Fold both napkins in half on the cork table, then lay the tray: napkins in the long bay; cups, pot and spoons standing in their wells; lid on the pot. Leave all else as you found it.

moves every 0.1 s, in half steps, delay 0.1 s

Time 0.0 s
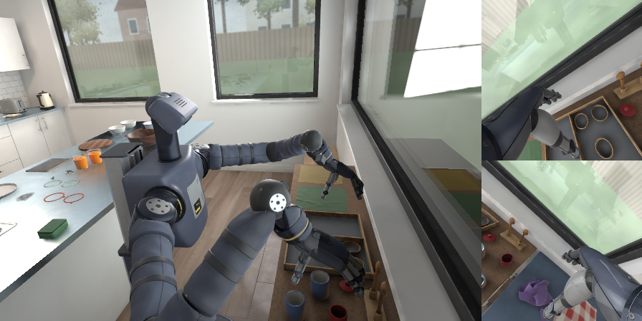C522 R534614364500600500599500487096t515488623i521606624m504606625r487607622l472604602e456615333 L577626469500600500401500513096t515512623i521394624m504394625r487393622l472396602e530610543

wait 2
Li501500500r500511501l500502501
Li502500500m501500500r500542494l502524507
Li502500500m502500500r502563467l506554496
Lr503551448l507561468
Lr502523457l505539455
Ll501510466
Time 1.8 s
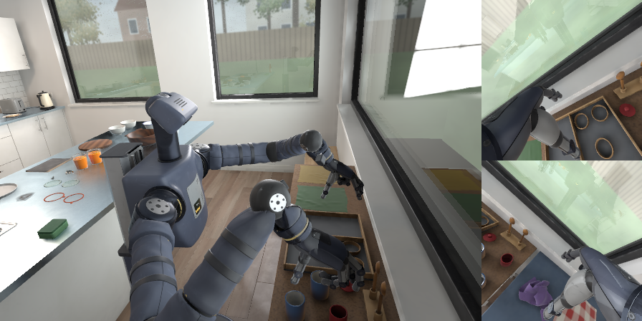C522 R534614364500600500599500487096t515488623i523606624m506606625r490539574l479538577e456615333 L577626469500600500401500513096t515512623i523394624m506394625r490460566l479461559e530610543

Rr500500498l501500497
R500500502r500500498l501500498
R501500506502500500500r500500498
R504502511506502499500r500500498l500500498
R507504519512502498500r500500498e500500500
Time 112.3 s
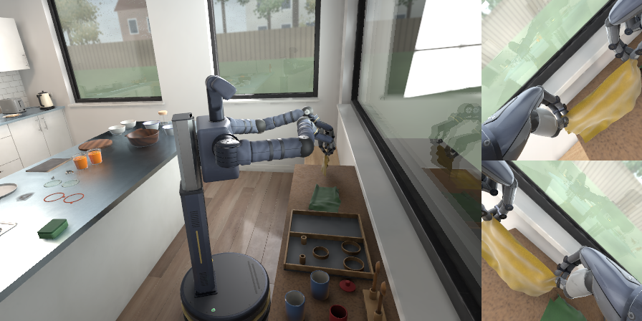C522 R610649625514599498598486490000t515543622i523555624m506555623r490543556l478542551e561609549 L624649672512599494411514544000t516458623i524446625m506446624r490457556l478458551e522624700

hold
hold
hold
hold
hold
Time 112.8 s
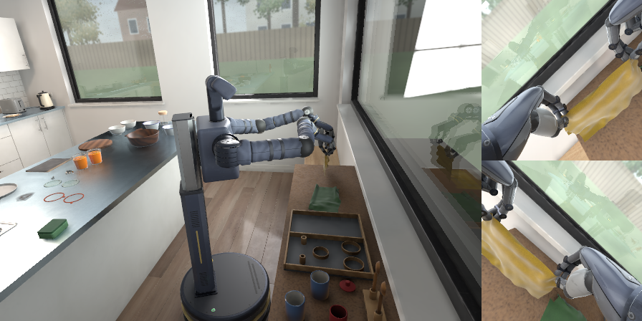C522 R610649625514599498598486490000t515543622i523555624m506555623r490543556l478542551e561609549 L624649672512599494411514544000t516458623i524446625m506446624r490457556l478458551e522624700

hold
hold
hold
hold
hold
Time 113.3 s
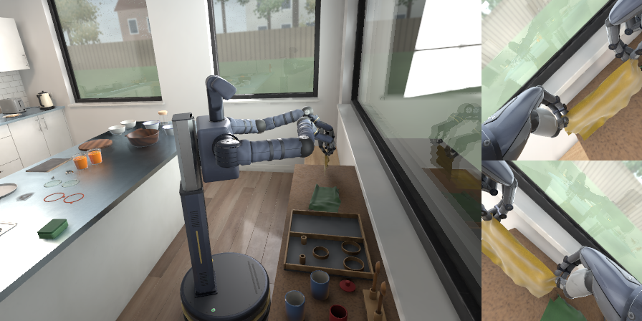C522 R610649625514599499598486490000t515543622i523555624m506555623r490543556l478542551e561609549 L624649672512599494411514544000t516458623i524446625m506446624r490457556l478458551e522624700

hold
hold
hold
hold
hold
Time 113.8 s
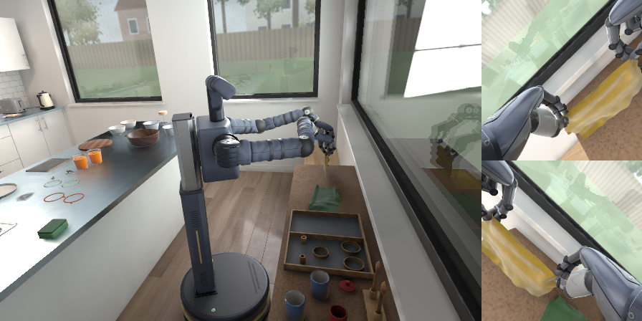C522 R610649625514599499598486490000t515543622i523555624m506555623r490543556l478542551e561609549 L624649672512599494411514544000t516458623i524446625m506446624r490457556l478458551e522624700

hold
hold
hold
hold
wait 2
R504526499 L504524499
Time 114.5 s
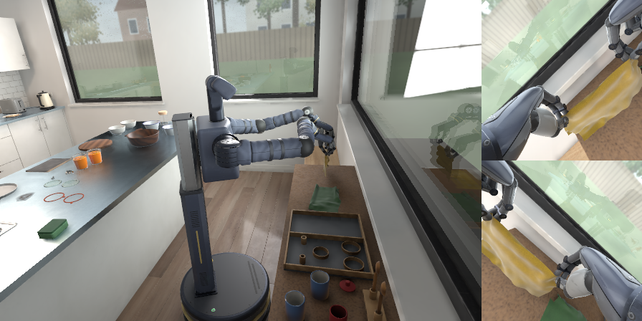C522 R610649625514599499598486490000t515543622i523555624m506555623r490543556l478542551e561609549 L624649672512599494411514544000t516458623i524446625m506446624r490457556l478458551e522624700

R506552499 L508550499e499514496
R500562500e498528500 L502564500
R490558502e498522500 L490560504
R473550507 L473550507
R459540509 L459540511
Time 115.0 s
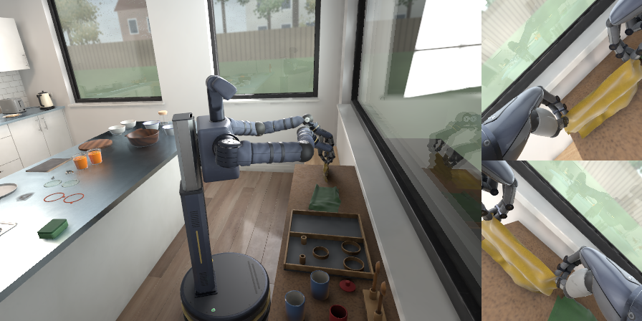C522 R610662625514599498598486490000t515543622i523555624m506555623r490543556l478542551e561614549 L623662672512599494411514544000t516458623i524446625m506446624r490457556l478458551e520629700

R453538512 L453538512
R453540512 L453540512
R453544510 L453542510
R453542512 L453542510
R453540512 L453540510
